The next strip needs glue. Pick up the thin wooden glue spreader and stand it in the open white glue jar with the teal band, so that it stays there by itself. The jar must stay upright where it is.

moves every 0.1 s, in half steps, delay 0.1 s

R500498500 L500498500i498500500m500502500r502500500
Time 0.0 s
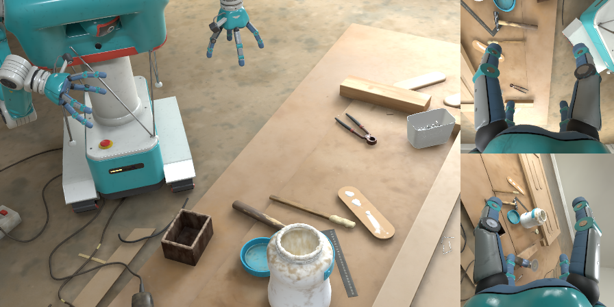C539 R394688550591539486496474404126t500427623i572500623m500572623r428500623e318722597 L486682590500600501402500480126t500573623i572500623m500428623r428500623e530643644

Li495500501m500505501r505500501
Li479500505m500521505r521500505
Li479500505m500521505r521500505
Li479500504m500521504r521500504
Li479500501m500521501r521500501
Li483500500m500521500r517500500
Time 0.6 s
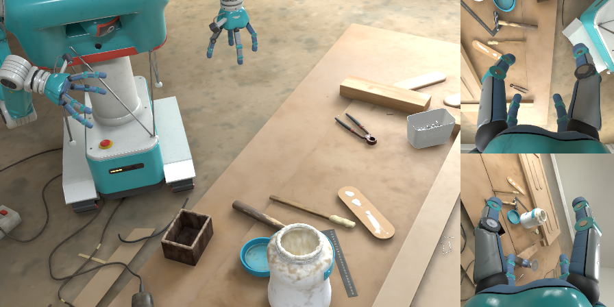C539 R394688550591539486496474404126t500427623i572500623m500572623r428500623e318722597 L486682590500600501402500480107t500573623i548500628m500452628r452500628e530643644

Li487500499m500521498r513500499
Li490500498m500520497r510500498
Li493500498m500520495r507500498
Li494500497m500519494r506500497
Li494500497m500518492r506500497
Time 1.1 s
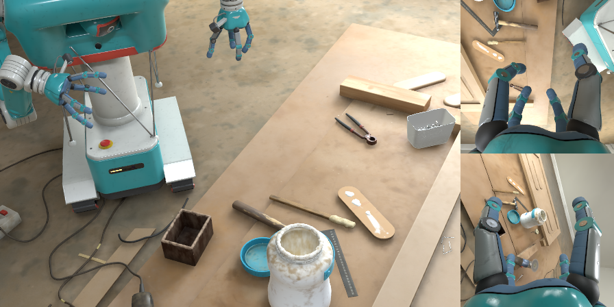C539 R394688550591539486496474404126t500427623i572500623m500572623r428500623e318722597 L486682590500600501402500480077t500573623i531500626m500482624r469500626e530643644

Li495500497m500518491r505500497
Lm500517490
Lm500516489
L499496503m500515488
L499494503m500513487
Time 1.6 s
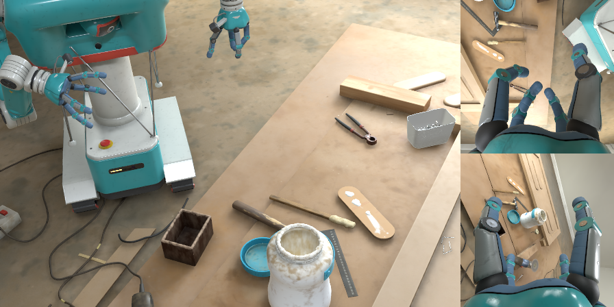C539 R394688550591539486496474404126t500427623i572500623m500572623r428500623e318722597 L486682590500600501402500480053t500573623i526500623m500506610r474500623e530643644

Lm500512486
Lm500508488
Lm500505490
Lm500502492
Lm500501493
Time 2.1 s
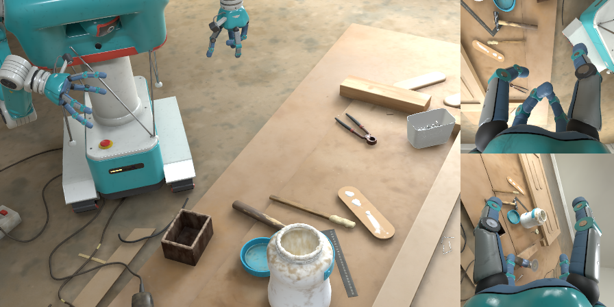C539 R394688550591539486496474404126t500427623i572500623m500572623r428500623e318722597 L486681590500600501402500480041t500573623i526500623m500518592r474500623e530643644

Re501500502 Lm500500493e498480507
Lm500500493e495462510
R499496503 Lm500500493e496460512
Lm500500493e495464510
Lm500499494e496464512
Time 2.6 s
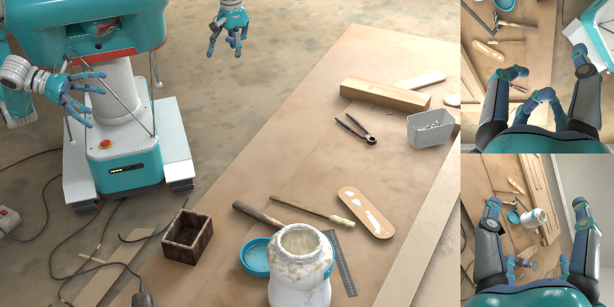C539 R394688550591539486496474404126t500427623i572500623m500572623r428500623e318722597 L486681590500600501402500480041t500573623i526500623m500518583r474500623e530635647

Le494468507
Le496476506
Le496478506
Le496476506
Le495478504
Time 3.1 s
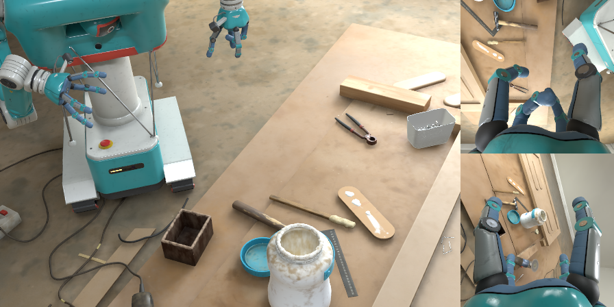C539 R394688550591539486496474404126t500427623i572500623m500572623r428500623e318722597 L486681590500600501402500480042t500573623i526500623m500517579r474500623e528628648

Le494478502
Le494478502
hold
Le497484503
Le495480504
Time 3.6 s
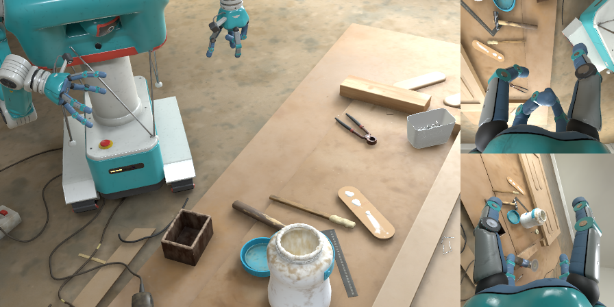C539 R394688550591539486496474404126t500427623i572500623m500572623r428500623e318722597 L486681590500600501402500480042t500573623i526500623m500517579r474500623e527623649

hold
L504506499495500504500
L508514497486498509500
L515536499475492520500e493528573
L519558495464484530500e487552599
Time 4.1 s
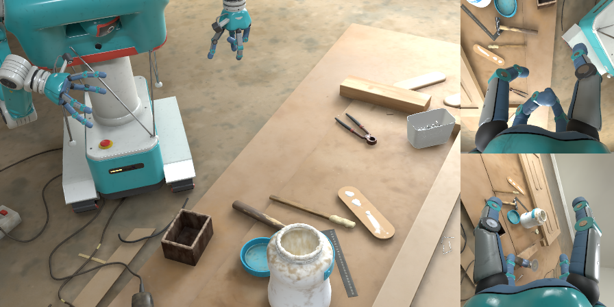C539 R394688550591539486496474404126t500427623i572500623m500572623r428500623e318722597 L487686589493599492403491478042t500573623i526500623m500517579r474500623e526624657

L523576492459476539500e478556602
L524586491460472542500e473548589
L526592490465464543500e477546564
L526592490469458543500e483552540
L524596491477454543500e488566530
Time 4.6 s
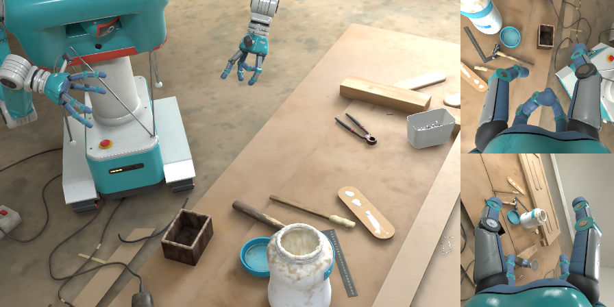C539 R394688550591539486496474404126t500427623i572500623m500572623r428500623e318722597 L494711585465579450428443460042t500573623i526500623m500517579r474500623e521638677

L524598491484450542500e486588520
L522598490490448538500
L518596491496446536500
R500498500 L512580493502452527500
L509558497504464518500e510518475
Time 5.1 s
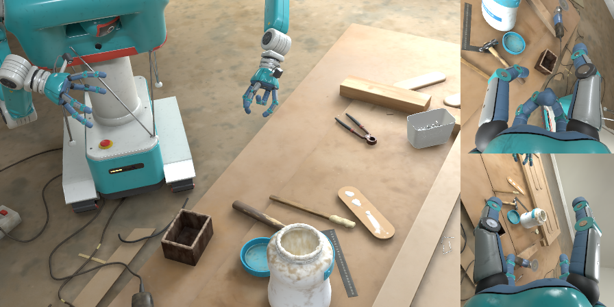C539 R394688550591539486496474404126t500427623i572500623m500572623r428500623e318722597 L499735582471566431473425440042t500573623i526500623m500517579r474500623e517659680

L508546497504470511500e531484450
L504544494504472511500e547460421
L506544493506468511500
L513550495508462510500
L519558499509458507500
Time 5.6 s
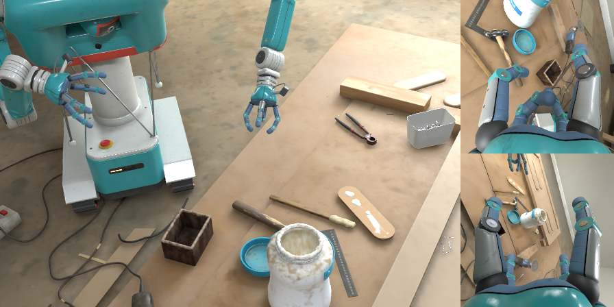C539 R394688550591539486496474404126t500427623i572500623m500572623r428500623e318722597 L501747580484567427497426433042t500573623i526500623m500517579r474500623e527654660

L512568498509452507500
L510580492511442507500
L512590491515436505500
L510594492513434501500
L510596492511434496500e445620484
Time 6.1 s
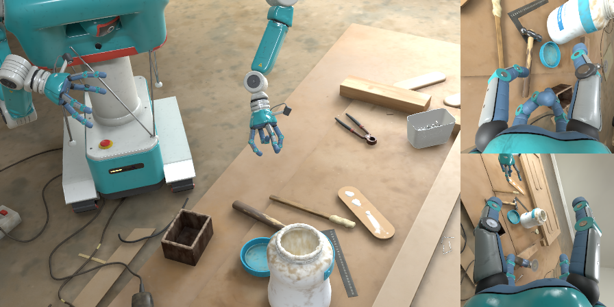C539 R394688550591539486496474404126t500427623i572500623m500572623r428500623e318722597 L505770579519574435537433435042t500573623i526500623m500517579r474500623e522676653

L510600492511434494500e428624480
L509600490509438490500
L509600490507442489500
L506592493503454490500
L505580496502470493500
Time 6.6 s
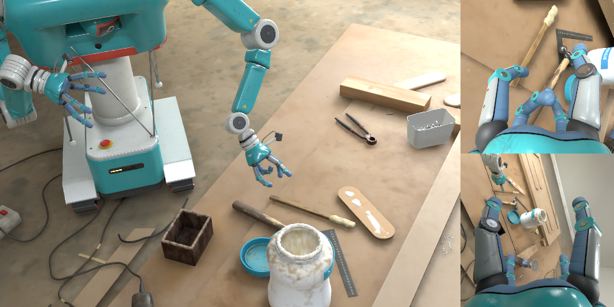C539 R394688550591539486496474404126t500427623i572500623m500572623r428500623e318722597 L509797577554574460561433458042t500573623i526500623m500517579r474500623e501705644

L503560497500486496500
L503538497
L503520501
hold
hold
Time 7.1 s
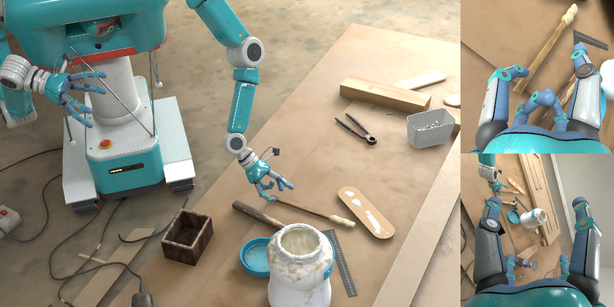C539 R394688550591539486496474404126t500427623i572500623m500572623r428500623e318722597 L509807576558573464562432461042t500573623i526500623m500517579r474500623e493711638

hold
L499498503
L498502505
L499504509
L497504510
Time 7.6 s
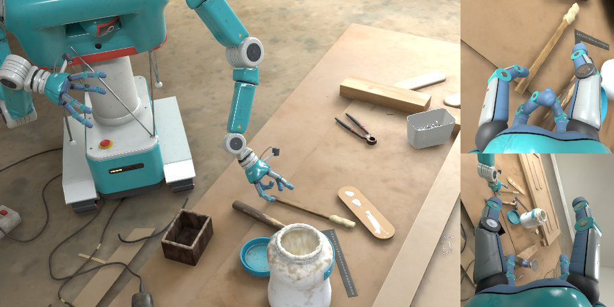C539 R394688550591539486496474404126t500427623i572500623m500572623r428500623e318722597 L509808578558573464562432461042t500573623i526500623m500517579r474500623e492712638

L496504508
L496506508
L499506509
L498506507
L498504505
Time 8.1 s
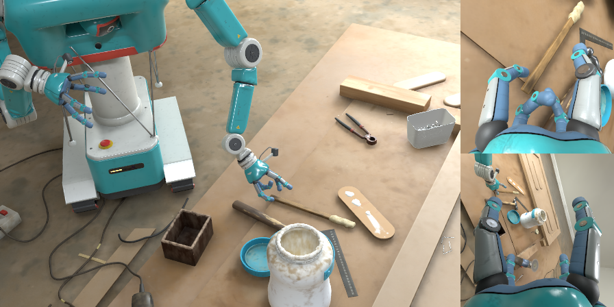C539 R394688550591539486496474404126t500427623i572500623m500572623r428500623e318722597 L508811580558573464562432461042t500573623i526500623m500517579r474500623e491712639

L499502503
L501502502
L500504500
L498506501
L498508501
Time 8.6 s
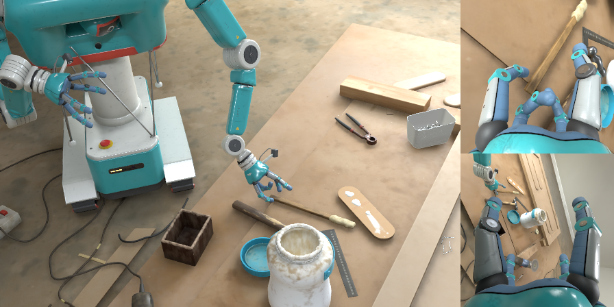C539 R394688550591539486496474404126t500427623i572500623m500572623r428500623e318722597 L508813580558573464562432461042t500573623i526500623m500517579r474500623e489713638

L500508500
L502508499
L500508500
L498510501
L500498500
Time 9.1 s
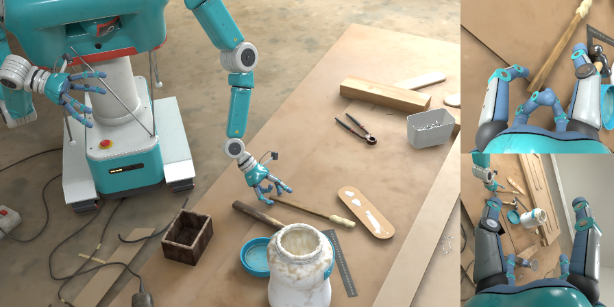C539 R394688550591539486496474404126t500427623i572500623m500572623r428500623e318722597 L508815580558573464562431461042t500573623i526500623m500517579r474500623e487714636

Li500500501
hold
Li501500502
hold
hold
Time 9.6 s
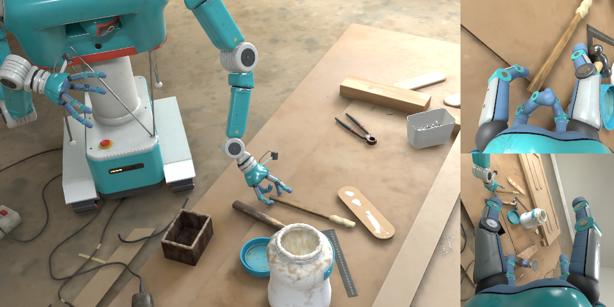C539 R394688550591539486496474404126t500427623i572500623m500572623r428500623e318722597 L508815580558573464562432461042t500573623i526500624m500517579r474500623e488714636

L500498500i502500501
L500496500
Li503500500
Li503500499
L500496500i502500498
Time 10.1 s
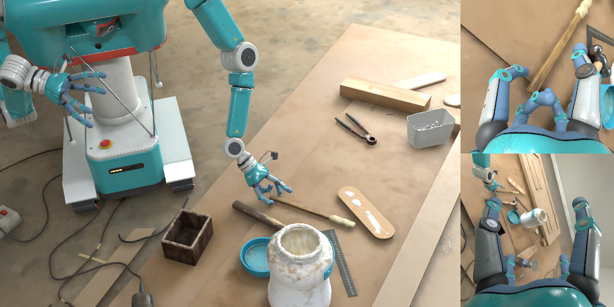C539 R394688550591539486496474404126t500427623i572500623m500572623r428500623e318722597 L508814580558573464562432461042t500573623i528500624m500517579r474500623e488714637

Li500500499
Li499500500
Li492500500r510500500
Li492500502r509500501
Li491500501r510500500
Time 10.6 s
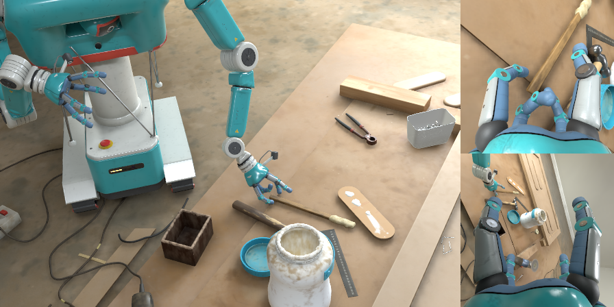C539 R394688550591539486496474404126t500427623i572500623m500572623r428500623e318722597 L508814580558573464562432461042t500573623i523500624m500517579r480500624e488714637

Li489500499r512500498
Li487500497r513500496
Li487500496r513500496
Li487500495r513500495
Li486500495r514500494
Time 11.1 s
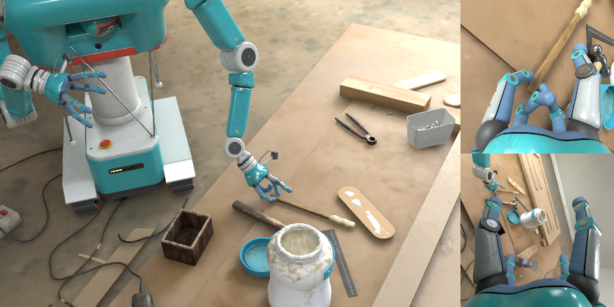C539 R394688550591539486496474404126t500427623i572500623m500572623r428500623e318722597 L508814580558573464562432461042t500573623i515500624m500517579r489500623e488714637

hold
Li486500494
hold
hold
L500486500
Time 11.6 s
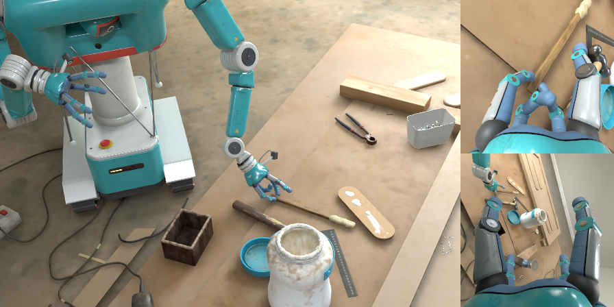C539 R394688550591539486496474404126t500427623i572500623m500572623r428500623e318722597 L508814580558573464562432461042t500573623i515500624m500517579r489500623e488714637

L502472499
L506450498
L508428497501500502500
L512408491
L520398486503502503500
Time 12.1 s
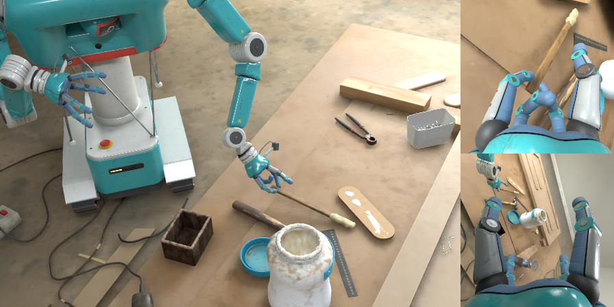C539 R394688550591539486496474404126t500427623i572500623m500572623r428500623e318722597 L510797579557574464563433461042t500573623i515500624m500517579r489500623e498707644

L530396483503500503500
L536396476502500506500
L543402471502500506500
L550406467504500505500
L556412462504500505500
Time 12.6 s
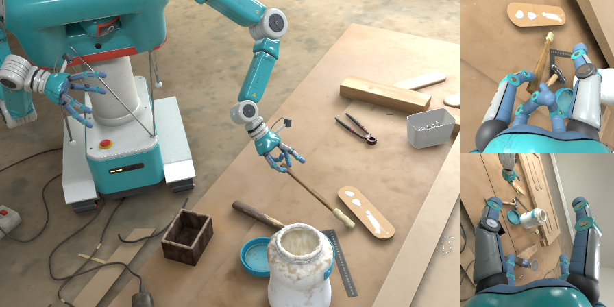C539 R394688550591539486496474404126t500427623i572500623m500572623r428500623e318722597 L520773573554578467566437459042t500573623i515500624m500517579r489500623e515690645

L562416460502500506500
L567424456502500506500
L573430454502500506500
L574436451501500504500
L572438452501500504500
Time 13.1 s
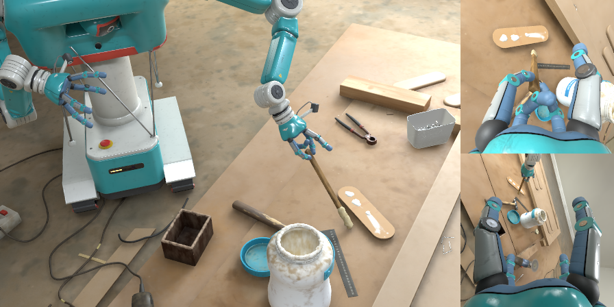C539 R394688550591539486496474404126t500427623i572500623m500572623r428500623e318722597 L540752559549581469569441457042t500573623i515500624m500517579r489500623e525674638

L562432456
L552416457501500502500
L537406461500502500500
L525400463
L510398462499506498500
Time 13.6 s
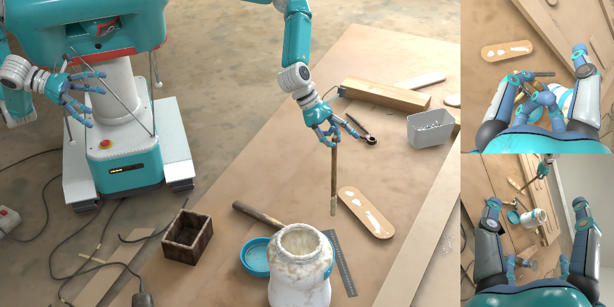C539 R394688550591539486496474404126t500427623i572500623m500572623r428500623e318722597 L551729548548582468569442456042t500573623i515500624m500517579r489500623e529660632

L499396462499508498500
L487398460499510498500
L478400459497512499500
L469404456497514499500
L460408451499516496500
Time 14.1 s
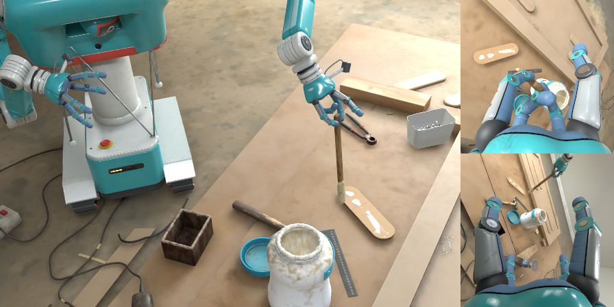C539 R394688550591539486496474404126t500427623i572500623m500572623r428500623e318722597 L546703536546580462562441449042t500573623i515500624m500517579r489500623e530648627

L453416447499516496500
L447424443497516497500
L441432439497516497500
L438440436497516497500
L436448432497514497500
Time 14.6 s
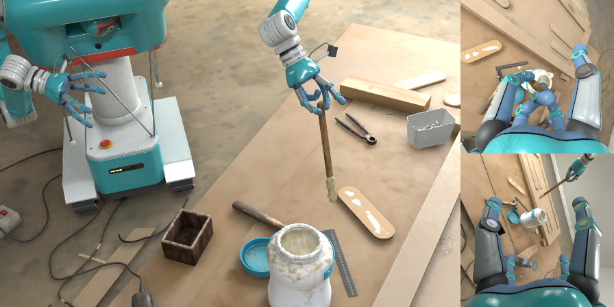C539 R394688550591539486496474404126t500427623i572500623m500572623r428500623e318722597 L532687521542578455553438442042t500573623i515500624m500517579r489500623e528650614

L435456428497514497500
L434466426497512499500
L439474427497510499500
L447482432497506499500
L456488439499504498500
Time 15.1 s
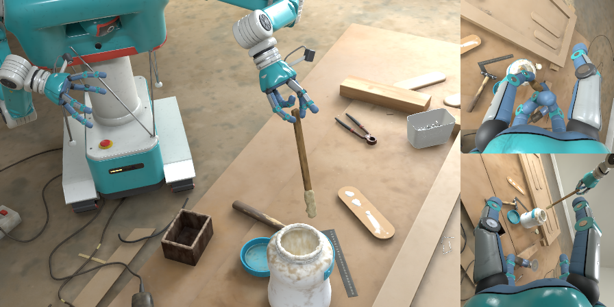C539 R394688550591539486496474404126t500427623i572500623m500572623r428500623e318722597 L514679499539577449546436439042t500573623i515500624m500517579r489500623e520654594

L467494452
L477496462500502500500
L486498473498502501500
L492496484
L496496495
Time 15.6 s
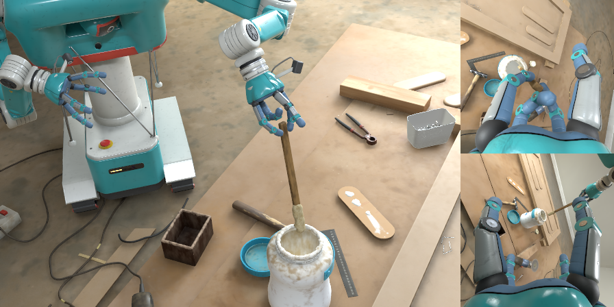C539 R394688550591539486496474404126t500427623i572500623m500572623r428500623e318722597 L510679491538577448545436438042t500573623i515500624m500517579r489500623e513655584

hold
hold
hold
hold
hold
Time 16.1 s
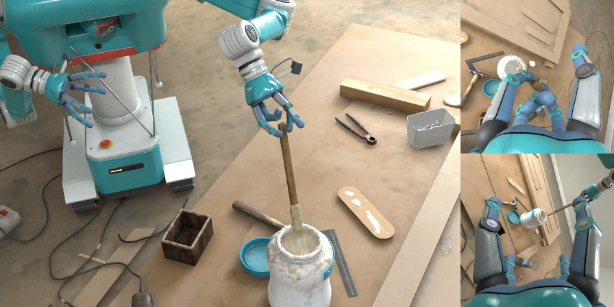C539 R394688550591539486496474404126t500427623i572500623m500572623r428500623e318722597 L509679491538577448545436438042t500573623i515500624m500517579r489500623e513655584

hold
L501496502
hold
hold
hold
